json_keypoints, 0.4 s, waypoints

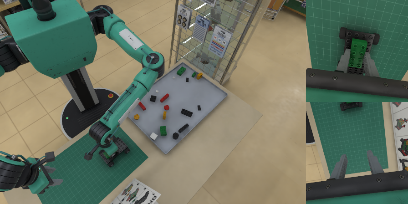R 644 -263 213, -3 26 -96, 99 15 1, 46. L 610 -48 58, 0 0 -100, -99 -16 0, 31. Base. Camera 977 -63 963, -45 32 -84, 56 83 1
{"right": {"points": [648.5, -294.2, 328.4, 611.9, -267.9, 212.4, 676.8, -257.7, 212.9]}, "left": {"points": [609.5, -47.4, 178.0, 584.8, -51.4, 57.9, 634.7, -43.6, 58.0]}, "base": [0.0, 0.0, 0.000]}

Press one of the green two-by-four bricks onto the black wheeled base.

{"right": {"points": [648.7, -293.8, 328.3, 612.0, -267.7, 212.3, 676.9, -257.5, 212.7]}, "left": {"points": [609.8, -47.5, 163.9, 599.8, -49.1, 43.8, 619.9, -45.9, 43.9]}}
